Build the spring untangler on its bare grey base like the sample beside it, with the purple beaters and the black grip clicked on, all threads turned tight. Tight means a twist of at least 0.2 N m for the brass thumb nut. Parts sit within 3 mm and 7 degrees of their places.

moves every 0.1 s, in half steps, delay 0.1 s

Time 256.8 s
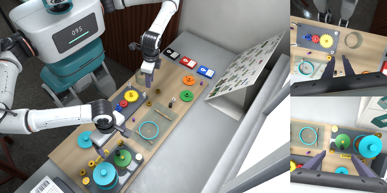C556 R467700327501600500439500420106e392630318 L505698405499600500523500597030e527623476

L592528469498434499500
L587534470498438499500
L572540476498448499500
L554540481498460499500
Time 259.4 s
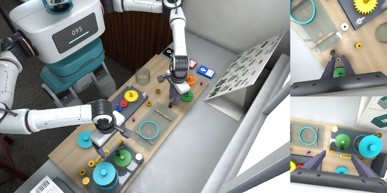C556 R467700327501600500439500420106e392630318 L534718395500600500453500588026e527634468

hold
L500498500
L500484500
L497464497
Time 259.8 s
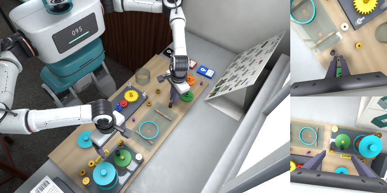C556 R467700327501600500439500420106e392630318 L534718395500600500453500588014e527634468

L481440494500504500500
L460426491502510501500e495456496
L434432484502514501500e494458489
L414448480502518501500
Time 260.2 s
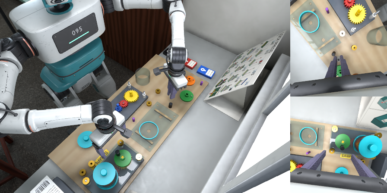C556 R467700327501600500439500420106e392630318 L527704393500600500457500590014e526628468

L402462478500522500500
L398470477500522500500
L396476475502522501500
L395482474502522501500
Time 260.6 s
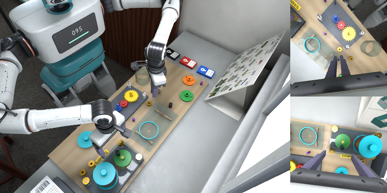C556 R467700327501600500439500420106e392630318 L505696389501600500472500596014e524622463

L395486474500524500500
L395490474499524502500
L395494474500522503500e469488438
L394498476500522503500e463488436
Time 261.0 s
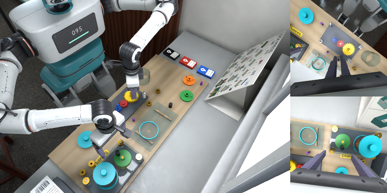C556 R467700327501600500439500420106e392630318 L482693383500600500490500600014e519619450

L395502474500522500500
L396506475500524500500
L401514477499522502500
L411524477499518502500
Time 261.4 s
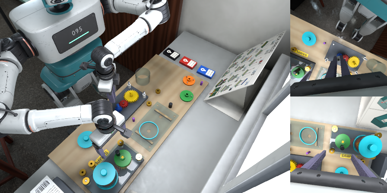C556 R467700327501600500439500420106e392630318 L459694378501600501508499600014e509618435

L439534484499512502500
L470538492499508502500
L489528498
L497518500
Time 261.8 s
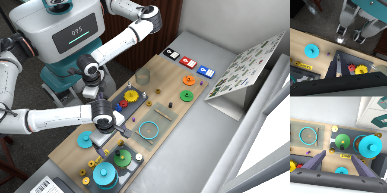C556 R467700327501600500439500420106e392630318 L447701375500600500516500599014e502621425

L500512500
L503508500
L503506500
L500506500
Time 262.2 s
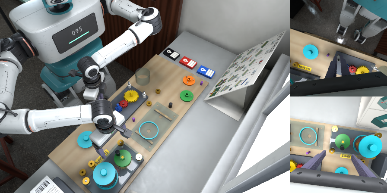C556 R467700327501600500439500420106e392630318 L447704375500600500516500599014e502623425

L500504500
L500502500
hold
hold
L500514500
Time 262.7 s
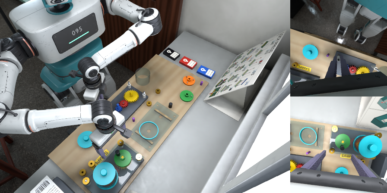C556 R467700327501600500439500420106e392630318 L447704375500600500516500599014e502624425

L500526500
L500530500
L500530500
L500528500
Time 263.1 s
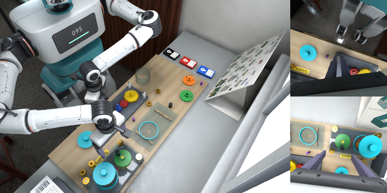C556 R467700327501600500439500420106e392630318 L447710375500600500516500599014e502626424

L500526500
L500518500
L500512500500500500512
hold
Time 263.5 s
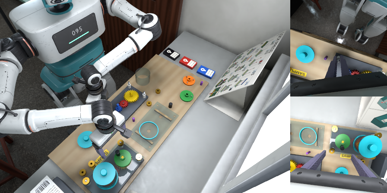C556 R467700327501600500439500420106e392630318 L447715375500600500516500599014e502629424

hold
hold
hold
hold
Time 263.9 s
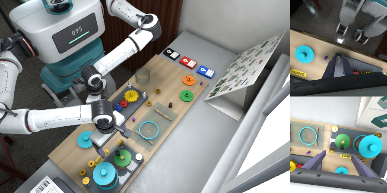C556 R467700327501600500439500420106e392630318 L447715375500600500516500599026e501629424

L500500500
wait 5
L500498500
L500484500
L500468500
L502450501500498500500
R502498501 L509436505500492500514
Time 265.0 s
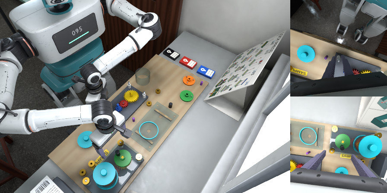C556 R467700327501600500439500420106e392630318 L447712375500600500516500599026e502628424

R509490505 L534442519500472500500
R522484514 L559456533500450500500e539466550
R547488534 L575472539500436500500e547468565
R570494551 L579486543500430500500
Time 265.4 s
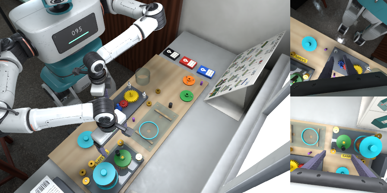C556 R469699328501600500439501420106e394629318 L454699379500600500495500600040e507620431

R582504559 L582496546502430501500
R585512561500498500500 L582500546503430500500
R585520561 L581504544501430498500
R580528557500500500500 L581508544501430498500
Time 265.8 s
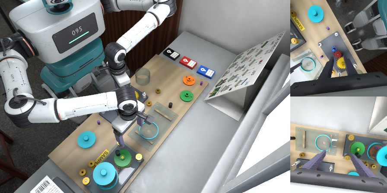C556 R486699340500600500440500420106e412630327 L472698389500600500444500583040e518617448

R568540547 L581510544500430500500
R550546534 L581512544500430500500
R527540518 L581516544501428498500e516502570
R510528506 L582520543501430498500e511504566
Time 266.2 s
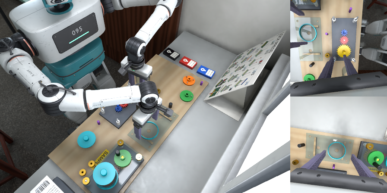C556 R501707351499600500440500420106e428635340 L490700399499600500409500542040e524618465

R503514500 L581522542500430500500e510510567
L576528543500432500500
L566534537501442498500
L553534528501454498500
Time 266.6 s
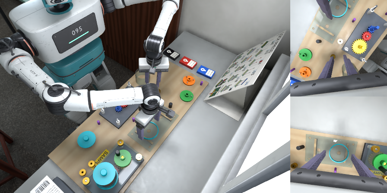C556 R503711352500600500440500420106e429637341 L508705408499600500401499488040e526621480

L532528518501472498500
R500500500 L516522509500488500500
L506512502
hold
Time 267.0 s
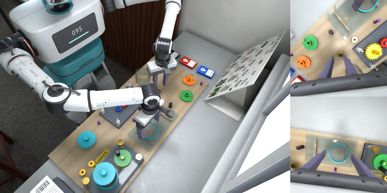C556 R503711352500600500440500420106e429637341 L516711413499600500406499465040e527624484

hold
hold
hold
R498512499
R498522499
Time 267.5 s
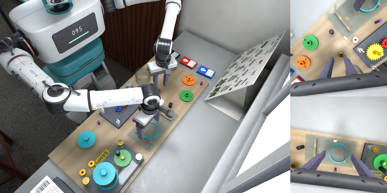C556 R503711352500600500440500420106e429637341 L517712413500600500406500465040e527624484

R500522497
R501516498
hold
hold
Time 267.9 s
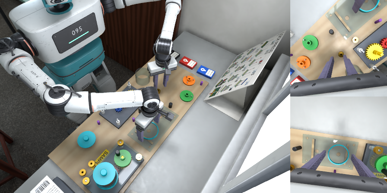C556 R503715351500600500440500420106e429639341 L517712413500600500406500465040e527624484

R500500500500500500470
hold
hold
hold
hold
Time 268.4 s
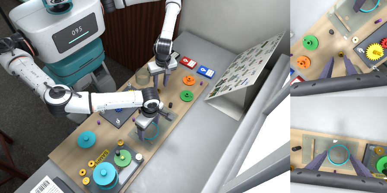C556 R503716351500600500440500420088e429639341 L517712412500600500406500465040e527624484

hold
R499498502
R499486502
R495470503
R478450516
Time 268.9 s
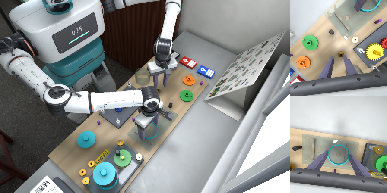C556 R502714352500600500440500420088e429639341 L517712412500600500406500465040e527624484

R459438531
R443444543
R431456551
R426466554
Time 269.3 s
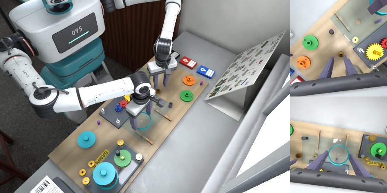C556 R492702359500600499440500420088e423632335 L517712412500600500406500465040e527624484

R424472556
R423482557e470482479
R423490557502500501500e476486484
R432502550e481490488
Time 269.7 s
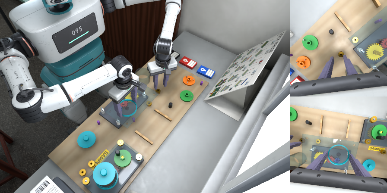C556 R476697372501600499440500420088e415627329 L517712412499600500406500465040e527624484

R447512539e487498491
R468516525e495506496
R485516511
R496510505
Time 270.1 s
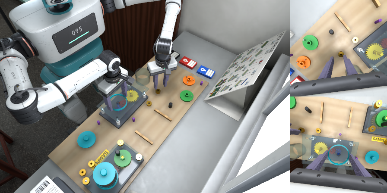C556 R466700379500600500440500420088e412626327 L517712413500600500406500465040e527624484

R500502503
hold
hold
R500504500
R501508498
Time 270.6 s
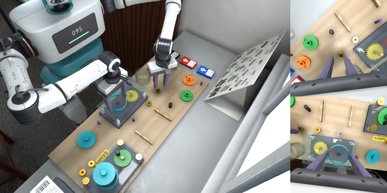C556 R466701380500600500440500420088e412627327 L517712413500600500406500465040e527624484

R503508500
R502508501
R500508500
R500506500
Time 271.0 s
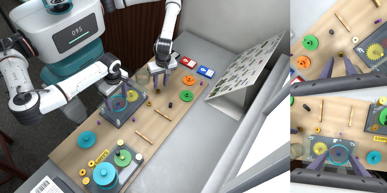C556 R466703380500600500440500420088e413628327 L517712412500600500406500465040e527624484

R500506500
R499506502
R499504502
R500500500
